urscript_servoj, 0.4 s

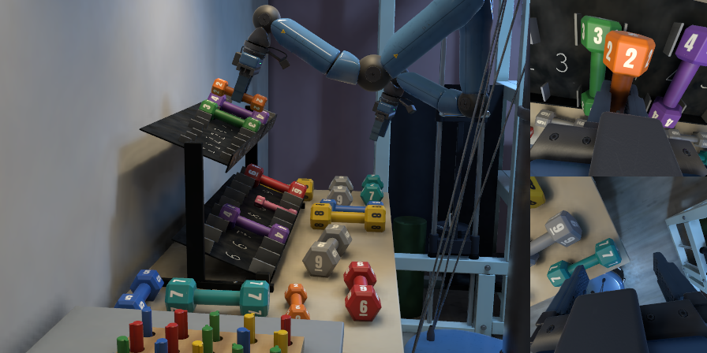R joints 38 -11 120 8 -94 -25, 364 -402 211, 29 -6 -96, -20 -98 0, 94. L joints 3 41 81 0 -102 0, 714 249 402, 35 2 -93, 5 -100 0, 24. Torso joints 774. Base. Camera 230 2139 587, 21 -96 -21, -98 -21 0
servoj([0.6704, -0.1932, 2.1005, 0.1363, -1.6366, -0.4404]) # right
rq_move(0) # right
servoj([0.0531, 0.7235, 1.4181, 0.0004, -1.7784, 0.0001]) # left
rq_move(191) # left
set_torso([0.774])
set_base([0.000, 0.000, 0.0000])

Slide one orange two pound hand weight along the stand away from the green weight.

servoj([0.6761, -0.1951, 2.1008, 0.1391, -1.6353, -0.4455]) # right
servoj([0.2191, 0.7425, 1.4023, 0.0593, -1.7838, -0.1421]) # left
rq_move(252) # left
set_base([0.000, 0.000, 0.0001])
